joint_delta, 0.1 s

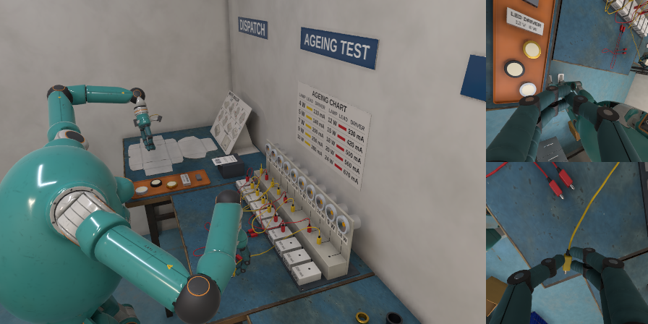R joints 46 73 -31 123 78 -98 88, 379 -302 82, 0 -2 -100, 83 -55 1, 6, tips 0 -12 143, 12 12 145, -12 12 145. L joints 70 113 -63 104 -40 77 -87, 360 395 230, -2 -51 -86, -3 -86 51, 0, tips 0 5 144, 12 -3 146, -12 -3 146. Torso joints 461. Base. Camera 36 -984 824, 44 78 -45, 86 -51 -3

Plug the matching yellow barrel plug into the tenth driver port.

R483546522527474551326494t500506498i500495498m500494498 L500500500500500500500501t500499500i500500499m500500499 B500500500
